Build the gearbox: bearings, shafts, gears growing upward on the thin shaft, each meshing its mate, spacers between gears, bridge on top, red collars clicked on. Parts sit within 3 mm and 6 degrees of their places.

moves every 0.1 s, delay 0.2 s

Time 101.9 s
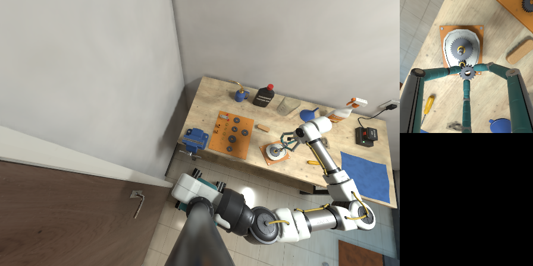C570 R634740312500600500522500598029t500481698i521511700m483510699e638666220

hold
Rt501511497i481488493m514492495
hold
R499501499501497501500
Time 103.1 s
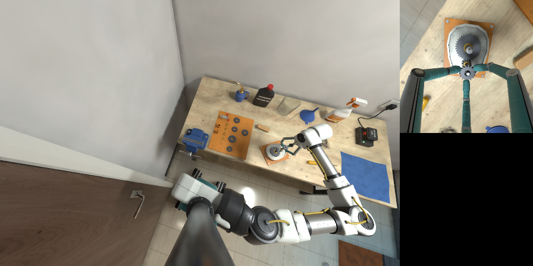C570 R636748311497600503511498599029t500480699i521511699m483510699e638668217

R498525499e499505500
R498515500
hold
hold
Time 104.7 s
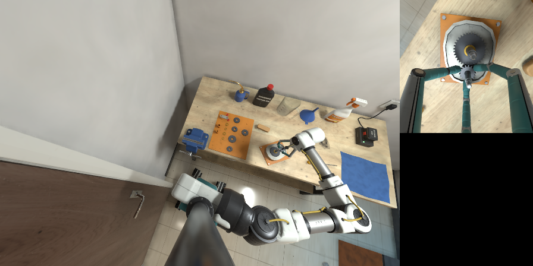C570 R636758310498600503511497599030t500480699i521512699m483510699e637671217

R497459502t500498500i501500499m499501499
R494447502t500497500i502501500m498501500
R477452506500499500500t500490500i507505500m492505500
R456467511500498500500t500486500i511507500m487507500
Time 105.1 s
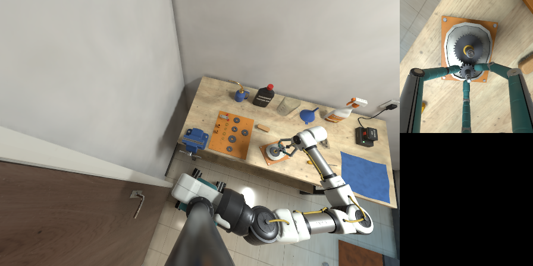C570 R636750311498600503511497599034t500478699i523512699m481511699e638668217

R439484516499497500500t500483500i515509500m484509500
R432493518499496499500t500483500i516509500m484509500e497505529
R431497518499495499500t500484500i514508500m486508500e496505532
R430498518500495499500i507504500e494506535
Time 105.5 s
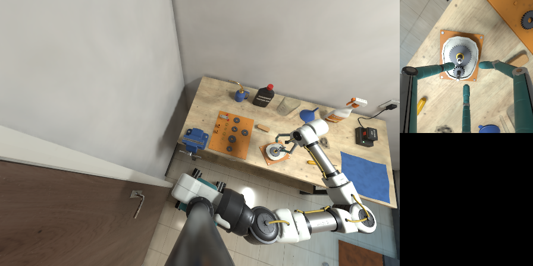C570 R622739315498600503509497600068t500460699i537521699m466520699e637667224

R430499518500495500500m495503500e492507538
R430499518499495500500
R431500518499495500500
R431502517499495500500
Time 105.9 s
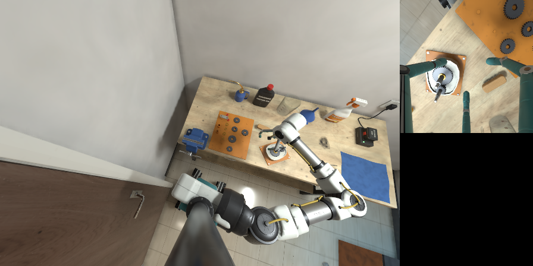C570 R599739321499600502503498600093t500447699i546526699m455526699e635669237

R431507517499495500500
R432513516499495500500
R436522516500495499500
R441531515500495499500e474519538
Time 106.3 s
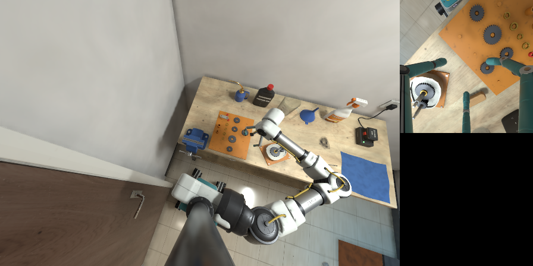C570 R576740326499600501497499600093t500447699i546526699m454526699e628674254

R451542512500496500500
R463549509500497500500
R477547504500498500500
R488538502500498500500
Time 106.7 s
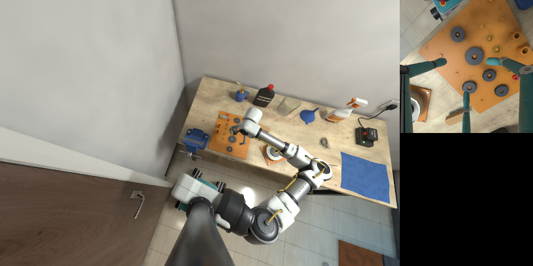C570 R557752331500600500492500600093t500447699i546526699m454526699e619681266

R495522500
R498511499
R499502500501500500500
hold
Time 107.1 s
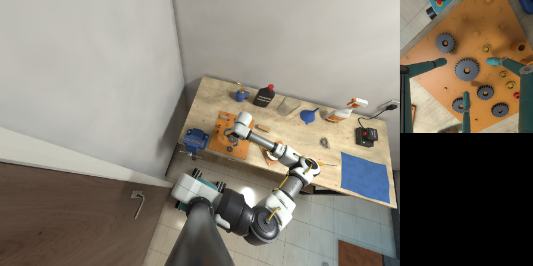C570 R553764332500600499490501599093t500447699i546526699m454526699e617687266

hold
hold
R500506500t500505500i495498500m504497500
R501512500
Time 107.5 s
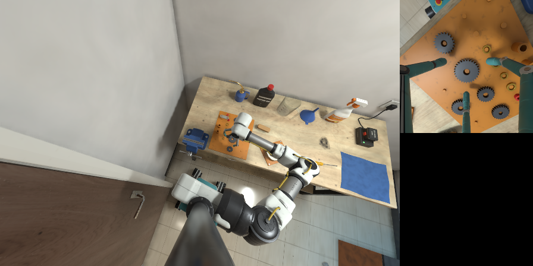C570 R553764332500600500490500600093t500447699i546526699m454526699e617687266

R501514500t500505500i496498500m504497500
R500509500t500505500i496497500m505498500
R499504500t500505500i496497500m505498500
Rt500505500i496497500m504498500
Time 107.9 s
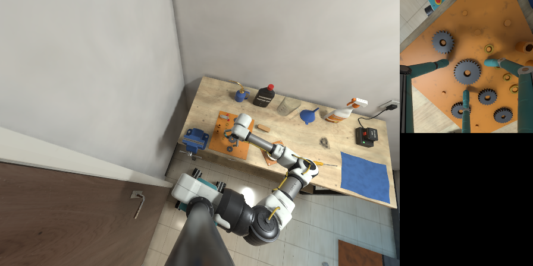C570 R554768332500600500490500600081t500453699i541524699m459523699e616689265

Rt500505500i496498500m504497500
Rt500505500i496498500m504497500
Rt500505500i496498500m504498500
Rt500504500i496498500m504498500
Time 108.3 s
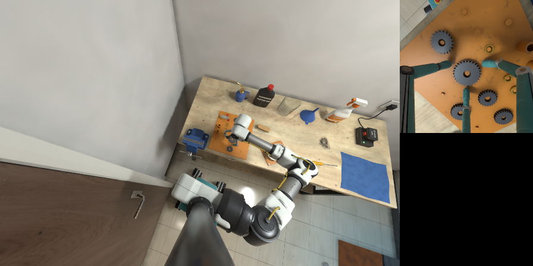C570 R554769332500600500490500600069t500460699i537521699m464520699e616689265

Rt500504500i496498500m504498500
Rt500504500i496498500m504498500
Rt500504500i496498500m504498500
Rt500504500i496497500m501500500
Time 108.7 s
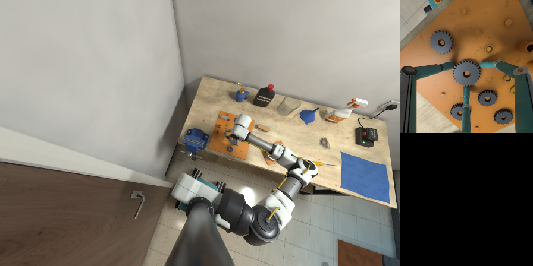C570 R554769332500600500490500600059t500466699i532519699m469518699e616689265

Rt500501500i498499500m502499500
Rt500506499i492495498m508495498
Rt500511497i485491496m516491496
Rt500514496i482489495m519489495
R499498499t500513497m516491496
R499496499
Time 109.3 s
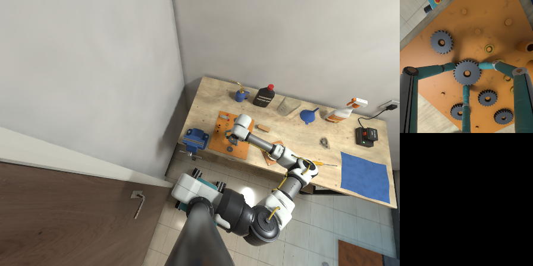C570 R554769332500600500490500600054t500468699i531518699m471516699e616689265

R499495500
R498492500
R498488500
R499480500
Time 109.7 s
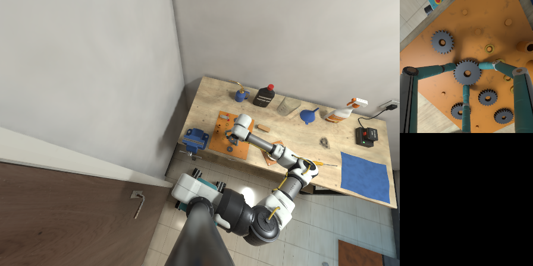C570 R554768332500600500490500600054t500468698i531519699m471516699e616689265

R503465498500497500500i483488496m516493497
R509451496500494500500
R520443492500490500500e521466488
R532443487500486500500e526463479
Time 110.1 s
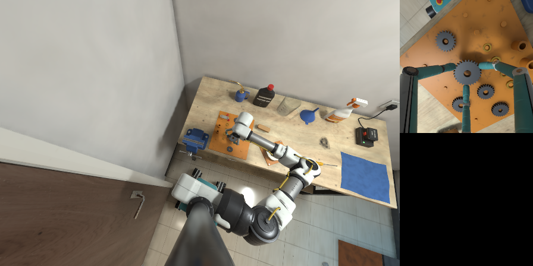C570 R555758331500600500487500599054t500468698i531518699m472517699e618684265

R546452482500483500500e530466466
R555462479499481500500e530472457
R561474476499480500500e528477451
R564483476499480499500
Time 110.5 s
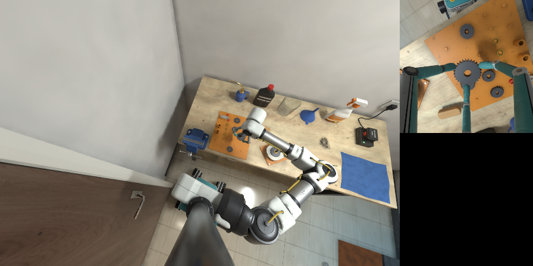C570 R569742327500600500470499595054t500468698i532518699m472517699e628673256

R565491475500480499500
R566495475500480499500
R566497475500480500500
R566498475499480500500
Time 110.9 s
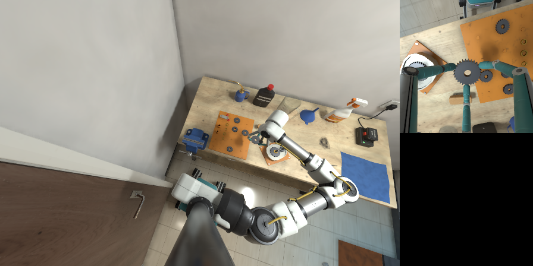C570 R592738319500600500448500585054t500468698i532518699m472517699e635668238

R566499475499482499500
R563501476500484499500e506490457
R552505480500488499500
R537508485500492499500
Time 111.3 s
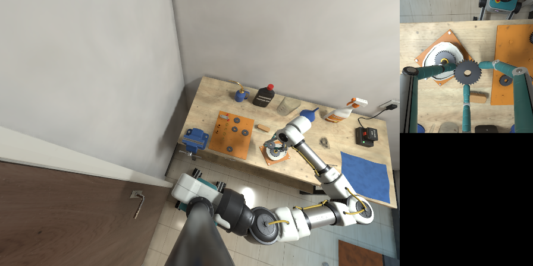C570 R614738311500600500431500572054t500468698i532518699m472517699e638665222

R520507492
hold
hold
hold
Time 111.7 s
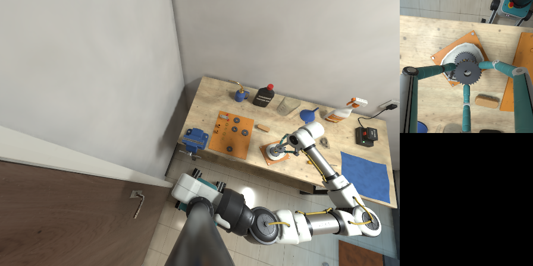C570 R624741307500600500426500567054t500468698i532518699m472517699e638664217

hold
R498498499
R499500499501498500500
R501505500501495501500
R502509500501492502500
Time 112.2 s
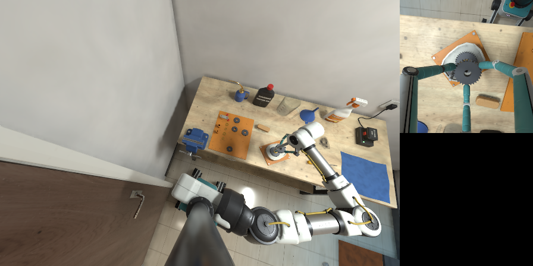C570 R624741307501600500426500567054t500468698i532518699m472517699e638664217

R501512500501492502500
R500512499
R499512499t501511498m514491496
R498515499
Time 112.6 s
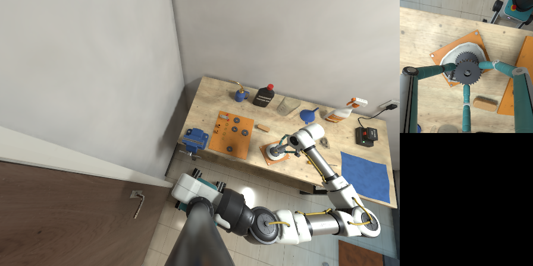C570 R625745307498600501420498561054t500468698i532518699m472517699e638665216

R498521500
R498524500
R499522499
R499516499
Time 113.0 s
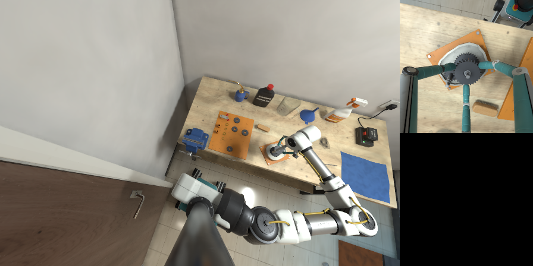C570 R625752307498600501420498560054t500468699i531518699m472516699e638668216

R498512499
R498508500
R498504500t501512498m514493496
hold
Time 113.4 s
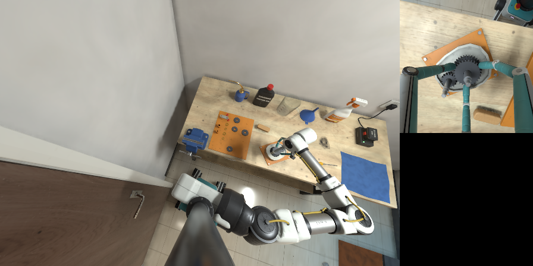C570 R625757307498600501420498560054t500468699i531518699m472516699e638670217

hold
Rt501509499i486491497m510495498
R499497499t500503499i495497499m504498499
R497491499t500499500i501500500m499500500
R496482499t500499500i501501500m499500500
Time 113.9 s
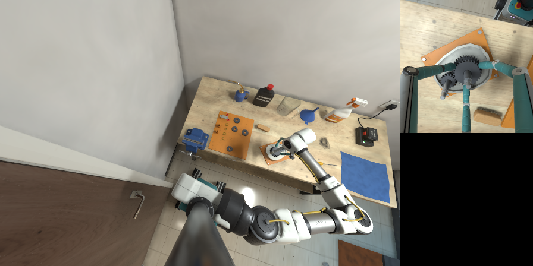C570 R625758307498600501420498560055t500468699i532518699m472517699e638670217

R496468500500499499500t500498500i502501500m499501500
R497458500t500496500i503502500m496503500e502485499
R498455500499500499500t500494500i504502500m494504500e502483501
R498459500499500499500t500495500i502501500e502484501
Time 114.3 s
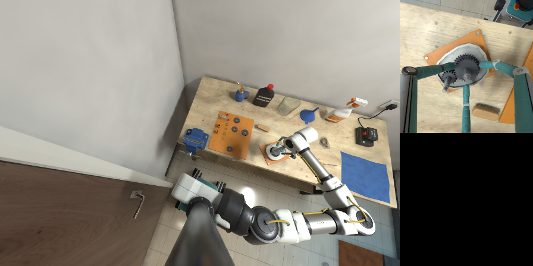C570 R625750307499600501420498560060t500465699i534519699m470518699e638667216

R498472499499500499500
hold
hold
hold
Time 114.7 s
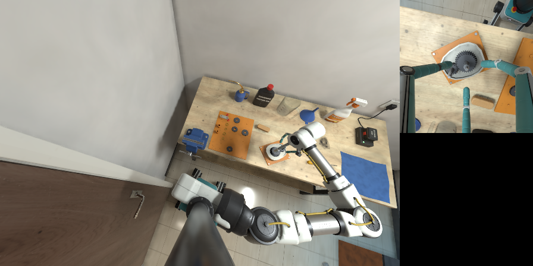C570 R625739307500600500420500560068t500460699i536520699m465520699e639663216

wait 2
Rt500496501i502502501m497501501
Rt500483503i514508503m486508503
Rt500465503i531518503m469518503
Rt500456501i540523500m460523500
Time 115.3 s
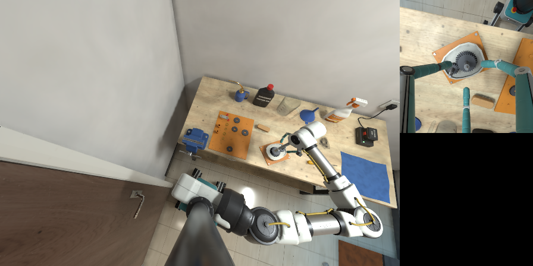C570 R625739307500600500420500560072t500457700i537521700m463521700e639663217

Rt500464498i533519497m467519497
Rt500479497
Rt500492498
hold
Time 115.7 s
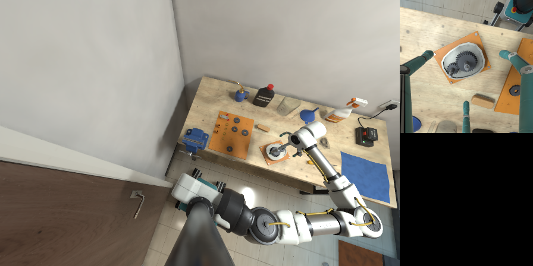C570 R625739307500600500420500560172t500408701i580546701m420546701e639663217

hold
R484496504500503500500t500506500i495497500m505497500
R469493509500505500500t500511500i490495500m509495500
R453493514500508500500t500511500i491495500m510494500
R446495516500510500500t500511500i491495500m509495500
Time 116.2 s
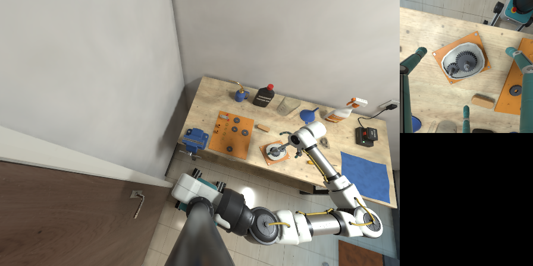C570 R622739308500600500421500561172t500407700i580546700m420546700e638663219

R442498517500512500500t500511500i491495500m510494500
R442499517500512500500t500511500i491495500m509495500
R442499517500513500500t500511500i492495500m509495500e492506538
R442499517500514500500t500511500i491495500m510494500e491505538
